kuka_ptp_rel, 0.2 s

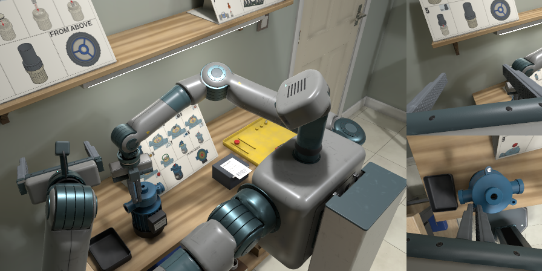R joints 108 -18 -108 74 -67 73 106, 508 250 1009, 0 0 -100, -33 -94 0, 7. L joints 14 75 61 129 -82 89 20, 411 480 1396, 92 -26 -28, -28 -96 -3, 128. Torso joints 724. Base. Camera -289 668 1939, 58 -54 -61, -68 -73 -1

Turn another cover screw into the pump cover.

R: PTP_REL {A1 1.95, A2 -0.78, A3 -2.51, A4 -0.21, A5 3.36, A6 -1.98, A7 21.90}
R: GRIP(0.2)
L: PTP_REL {A1 0.00, A2 -0.07, A3 0.04, A4 0.04, A5 0.00, A6 0.05, A7 -0.01}
